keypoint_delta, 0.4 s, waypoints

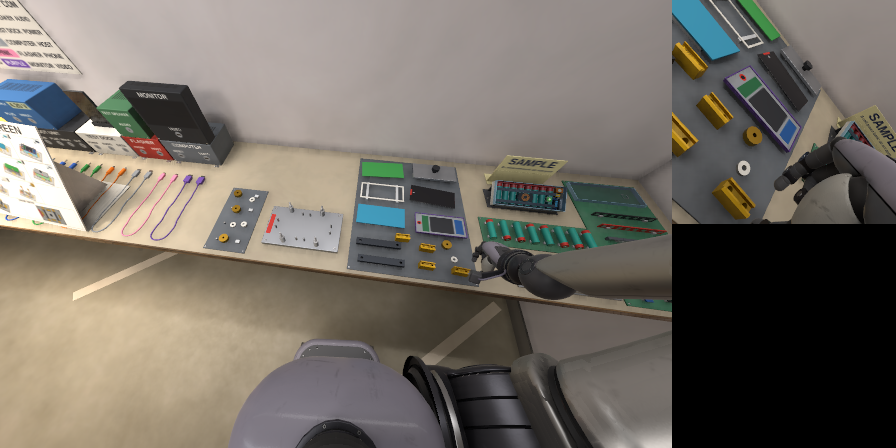R 344 522 205, 2 100 -6, 23 5 97, 18, tips 13 18 104, 13 60 105, 5 37 63, -8 34 56. Base. Head 2 58. Camera 599, 0 85 53, 100 0 0

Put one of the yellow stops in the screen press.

R497537504494502508495499517t500500500i500500500m500500500r500500500
